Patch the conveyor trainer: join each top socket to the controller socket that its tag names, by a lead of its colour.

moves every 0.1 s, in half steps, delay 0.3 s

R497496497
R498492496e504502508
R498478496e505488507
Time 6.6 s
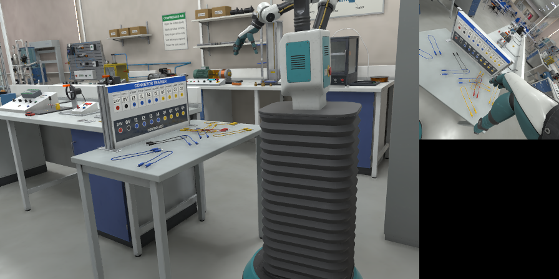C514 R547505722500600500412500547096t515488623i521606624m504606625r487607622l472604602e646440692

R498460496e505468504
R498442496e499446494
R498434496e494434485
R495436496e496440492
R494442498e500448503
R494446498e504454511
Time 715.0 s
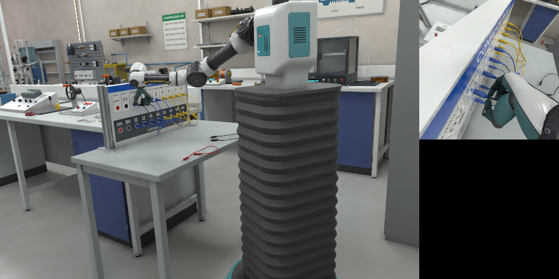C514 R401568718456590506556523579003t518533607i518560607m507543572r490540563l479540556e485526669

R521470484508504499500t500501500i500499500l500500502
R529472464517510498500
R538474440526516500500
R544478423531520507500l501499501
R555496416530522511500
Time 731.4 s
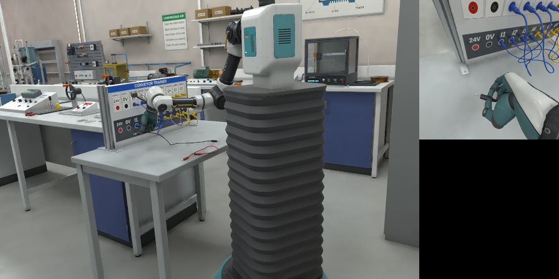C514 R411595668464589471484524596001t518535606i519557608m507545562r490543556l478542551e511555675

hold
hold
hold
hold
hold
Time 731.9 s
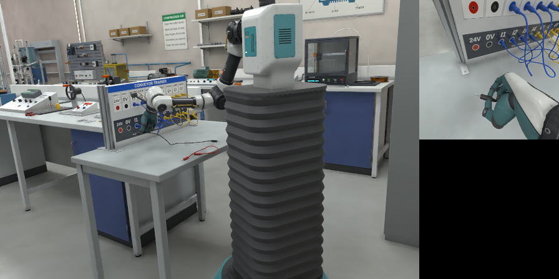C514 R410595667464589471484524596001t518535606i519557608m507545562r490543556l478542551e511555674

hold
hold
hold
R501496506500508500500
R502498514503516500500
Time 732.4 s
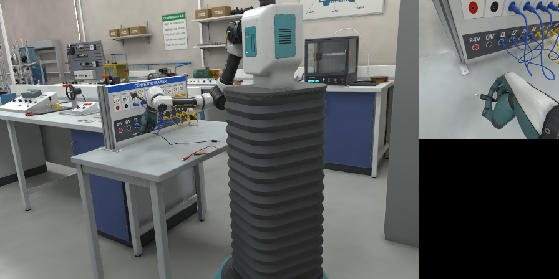C514 R410595667464589471484524596001t518535606i519557608m507545562r490543556l478542551e511555675

R503498525503528500500
R503500531504534498500
R501498537504540501500
R500498538504542501500
R499500540506542502500
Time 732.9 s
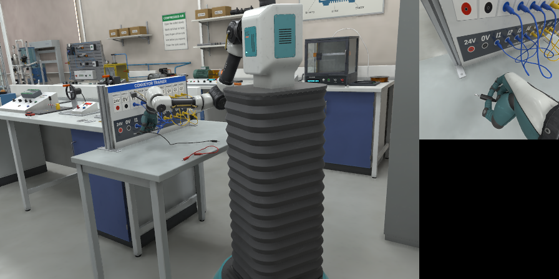C514 R410595670462589476492523597001t518535606i519557608m507545562r490543556l478542551e510555674

R499500540506542502500
R499498540507542503500
R497496542507542503500
R497496542507542503500
R495498542505542504500
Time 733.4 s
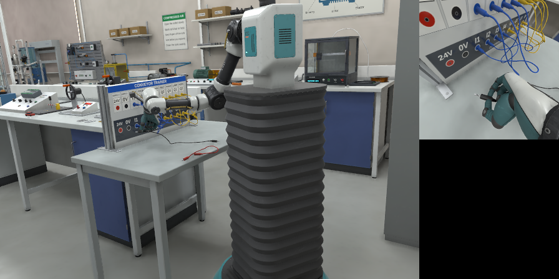C514 R410596680456589493525520595001t518535606i519557608m507545562r490543556l478542551e505555671

R480504543499534502500
R467510548491522498500
R463508555487508497500
R472502554488500498500t501507497i501493496
R485496537t501509496i501492495
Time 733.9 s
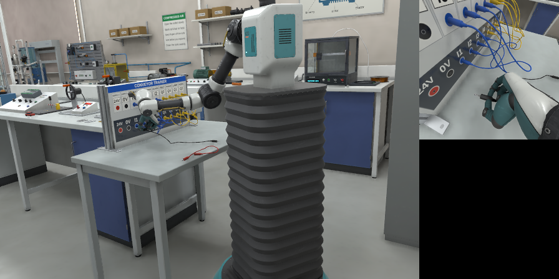C514 R408597691454588511554518582001t518535606i519557608m507545562r490543556l478542551e497552668

R496494515498498499500t501510495i502491495
Rt500506497i501495497
hold
R503498497500500500500
hold
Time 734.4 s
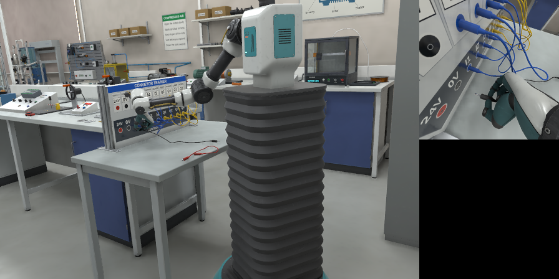C514 R402598701456589506557523579001t518535606i519556608m507545562r490543556l478542551e489546670

hold
R503496500
R500494503502502504500
R494494508505504507500
R488492511507506511500
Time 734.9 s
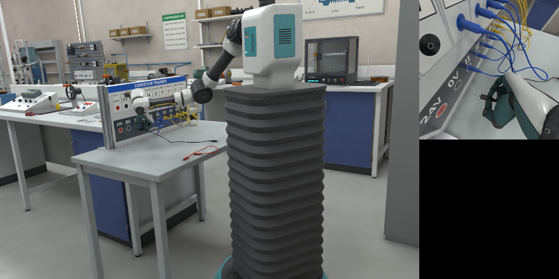C514 R402598701456590506557522579001t517535606i519557608m507545562r490543556l478542551e489546670

R484492513508506512500
R482492516508504509500
R478494518
R476496520
R478496518
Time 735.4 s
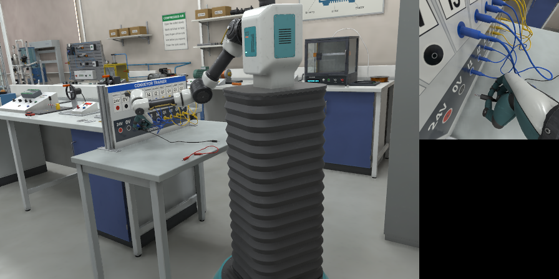C514 R399598704451586512558523578001t517535606i519557608m507545562r490543556l478542551e488546669

R486496512
hold
hold
hold
hold
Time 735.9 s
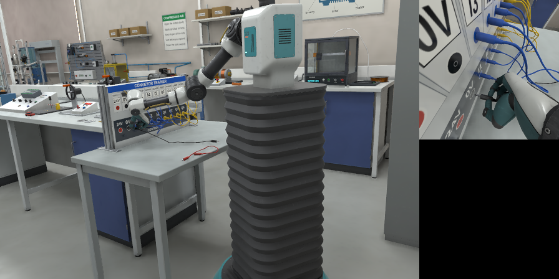C514 R394597708450586513558522578001t517535606i519557608m507545562r490543556l478542551e482542666

hold
R504494498
hold
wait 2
R502496501
R497498503
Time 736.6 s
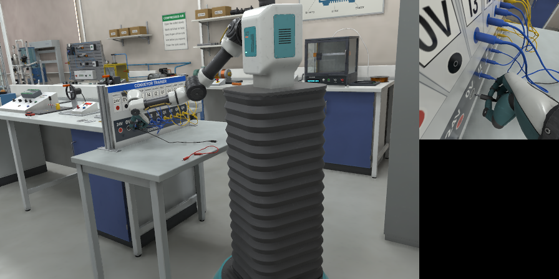C514 R394597707450586513558522578001t517535606i519557608m507545562r490543556l478542551e482542666

R493498505
R491498505
hold
hold
hold
hold
